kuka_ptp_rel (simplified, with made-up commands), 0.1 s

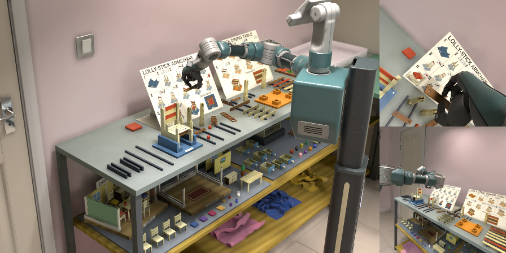R joints 86 44 -75 105 50 -103 69, 583 -186 201, -5 -17 -98, 93 -36 1, 6, tips 18 32 107, 18 60 109, 6 44 65, -10 42 58, -22 41 52. Torso joints 660. Base. Camera -211 1771 1037, 34 -83 -43, -92 -38 1

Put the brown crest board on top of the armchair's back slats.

PTP_REL {A1 0.32, A2 -3.85, A3 -0.06, A4 -2.60, A5 -0.52, A6 -0.98, A7 0.75}
GRIP(0.0)
